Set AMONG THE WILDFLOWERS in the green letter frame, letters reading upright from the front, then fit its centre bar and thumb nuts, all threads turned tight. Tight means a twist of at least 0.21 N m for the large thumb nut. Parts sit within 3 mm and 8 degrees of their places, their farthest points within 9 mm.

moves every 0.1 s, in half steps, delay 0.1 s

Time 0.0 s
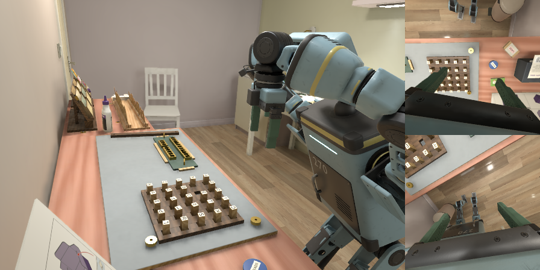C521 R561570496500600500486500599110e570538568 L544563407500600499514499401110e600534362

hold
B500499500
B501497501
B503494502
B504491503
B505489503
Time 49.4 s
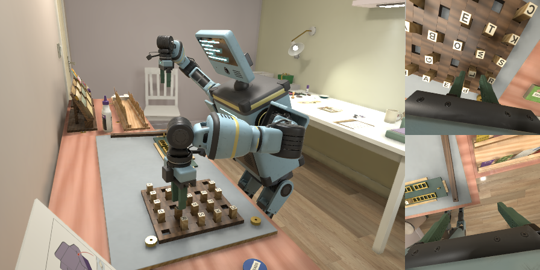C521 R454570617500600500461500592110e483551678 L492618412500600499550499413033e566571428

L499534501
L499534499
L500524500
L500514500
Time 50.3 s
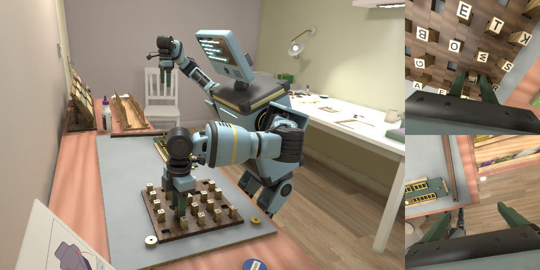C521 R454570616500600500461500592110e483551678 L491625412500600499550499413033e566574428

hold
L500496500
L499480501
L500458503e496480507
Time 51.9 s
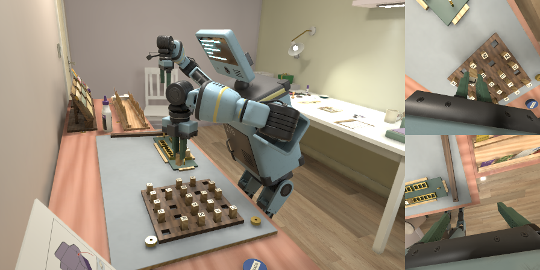C521 R454570616500600500461500592110e483551678 L488600453500600499583499444016e560559434

L493496609501460499500
L492496610501460501500
L490496609501460501500
L490498609500460500500e452464548
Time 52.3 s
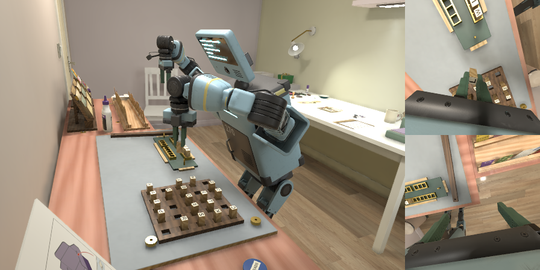C521 R454570616500600500461500592110e483551678 L486599480500600499596500473016e551552440

L490498609500460500500e452462554
L492496607500460500500e453464558
L493496609501462501500e453466564
L492498607501462501500e455468568
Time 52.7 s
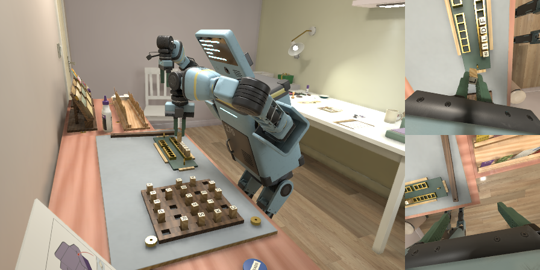C521 R454570617500600500461500592110e483551678 L484598504500600499600500503016e540544452

L490496609501466501500e455472574
L492502607501470499500e456476578
L493524595500476500500
L493546575500482500500
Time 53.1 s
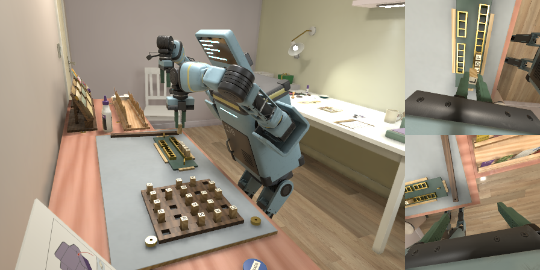C521 R454570616500600500461500592110e483551678 L483598528500600499596500528016e530538468

L497556542501488501500
L499554513501494501500
L499544499
L500536497
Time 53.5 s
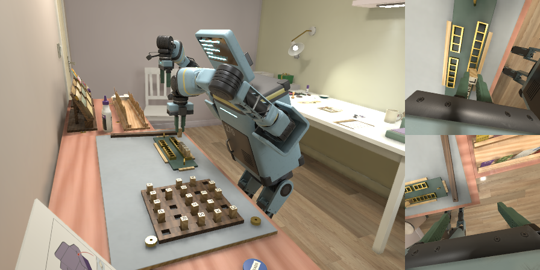C521 R454570617500600500461500592110e483551678 L482609538499600499593501538016e524540476

L500530500
L500528500
L501516499
L501506499
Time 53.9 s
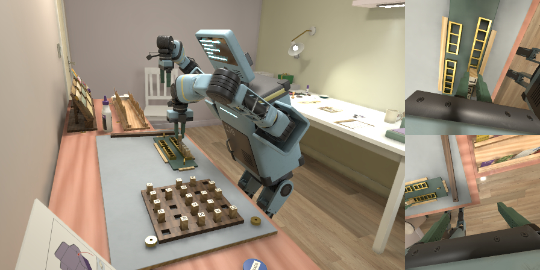C521 R454570617500600500461500592110e483551678 L482616538499600499593501538016e522543475

hold
hold
L500508500
L500518500
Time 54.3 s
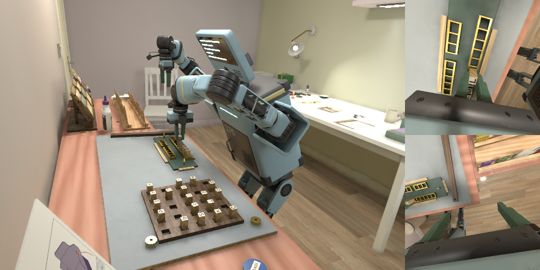C521 R454570616500600500461500592110e483551678 L482617538499600499593501537016e522543475

L500520500
L500516500e499500504
L500514500
L500512500500500500517
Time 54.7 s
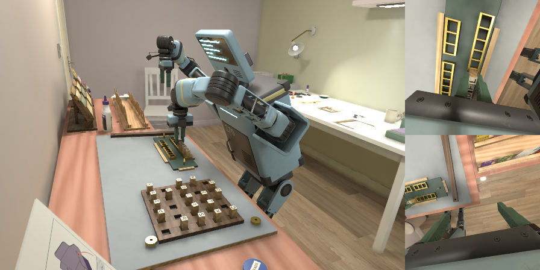C521 R454570616500600500461500592110e483551678 L482621538500600499593501537016e521545475

hold
L500502500
hold
hold
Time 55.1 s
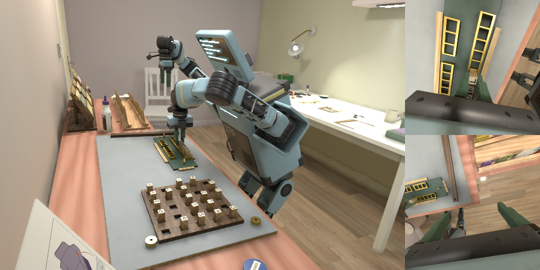C521 R454570616500600500461500592110e483551678 L482622538500600500593501537016e521545476

hold
hold
hold
L500496500
L501478499
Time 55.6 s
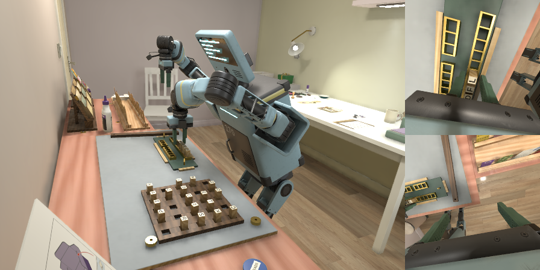C521 R454570616500600500461500592110e483551678 L482622538500600500593501537033e521545476

L503460492
L514460460
L528472426
L538486408e559494424
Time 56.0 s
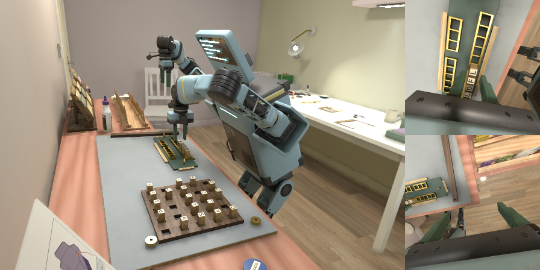C521 R454570617500600500461500592110e483551678 L483616534499600499593501537033e524543472

L541498402e565500424
L540500401e568510424
L540502401e572516425
L540502401e576518432
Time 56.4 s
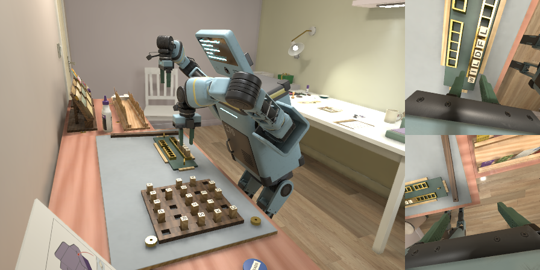C521 R454570616500600500461500592110e483551678 L492614513499600500593501537033e538543455

L540502401e578526436
L541502402e578542436
L540500401e578554439
L540502401e581548450
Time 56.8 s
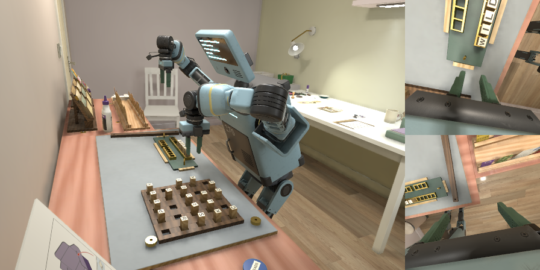C521 R454570616500600500461500592110e483551678 L500614492499600500593501537033e556549439

L540502401499500499500
L540502401
L540502401e576556472
L540502401
